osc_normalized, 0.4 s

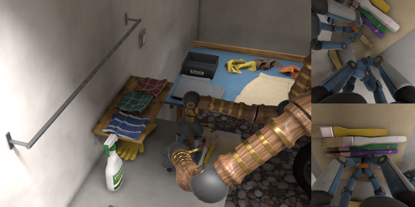R 581 -149 932, 0 0 -100, 74 67 0, 23, tips 0 -21 178, 20 -3 178, -3 22 177, -22 3 178. L 626 -29 950, 24 -61 -75, -95 2 -32, 0, tips 0 5 175, -25 0 113, -1 -12 179, 15 0 152. Base. Camera 279 1205 2206, 27 -76 -59, -95 -32 -1

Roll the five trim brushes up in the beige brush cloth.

[-0.005, -0.024, 0.004, -0.001, 0.003, 0.035, 0.91, 0.000, 0.000, 0.000, 0.000, 0.000, 0.000, 0.000, 0.000, 0.000, 0.000, 0.000, 0.000, 0.000, 0.000, 0.000, 0.000, 0.000, 0.000, 1.00, 0.000, 0.000, 0.000, 0.000, 0.000, 0.000, 0.000, 0.000, 0.000, 0.000, 0.000, 0.000, 0.000, 0.000, 0.000]
